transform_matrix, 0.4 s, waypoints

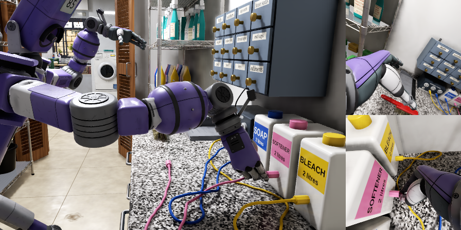R 668 -478 52, 66 12 -74, -32 -85 -42, 0, tips 14 39 123, 17 55 127, 6 45 63, -10 43 56. L 499 276 388, 27 -81 -51, -95 -30 -2, 96, tips 15 12 123, 21 -106 124, 4 -106 125, -13 -107 122. Base. Camera 237 -1006 338, 33 92 -21, 94 -33 2
right matrix: 0.676 -0.321 0.663 0.668 -0.518 -0.847 0.118 -0.478 0.524 -0.423 -0.739 0.052; gripper: 0.000; thumb: 0.014 0.039 0.123; index: 0.017 0.055 0.127; middle: 0.006 0.045 0.063; ring: -0.010 0.043 0.056
left matrix: 0.136 -0.954 0.268 0.499 -0.496 -0.300 -0.815 0.276 0.858 -0.023 -0.514 0.388; gripper: 0.096; thumb: 0.015 0.012 0.123; index: 0.021 -0.106 0.124; middle: 0.004 -0.106 0.125; ring: -0.013 -0.107 0.122
base: 0.000 0.000 0.000

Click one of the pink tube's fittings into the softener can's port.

right matrix: 0.687 -0.295 0.664 0.661 -0.494 -0.860 0.128 -0.479 0.534 -0.416 -0.736 0.060; gripper: 0.032; thumb: 0.015 0.014 0.124; index: 0.015 0.079 0.125; middle: 0.006 0.043 0.071; ring: -0.010 0.040 0.066
left matrix: 0.135 -0.954 0.268 0.499 -0.496 -0.300 -0.815 0.276 0.858 -0.023 -0.514 0.388
